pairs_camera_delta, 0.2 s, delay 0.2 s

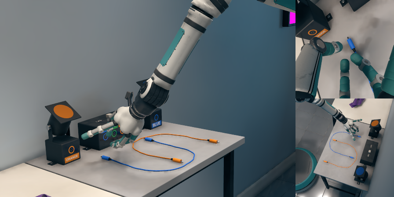R -115 133 1473, -54 60 59, 57 78 -26, 23, tips 0 -20 146, 113 -37 129, 11 16 146, -11 16 146, -113 -37 128. Base. Camera 1399, -3 -97 -23

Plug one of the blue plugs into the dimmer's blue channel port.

position x=-17 y=+39 z=+26 rotation rx=+0.4 ry=+0.4 rz=+0.4 grip=+1 thumb thumb_x=+0 thumb_y=+0 thumb_z=+0 index index_x=+0 index_y=+0 index_z=+0 middle middle_x=+1 middle_y=+0 middle_z=+0 ring ring_x=-1 ring_y=+0 ring_z=+0 little little_x=+1 little_y=+1 little_z=+1
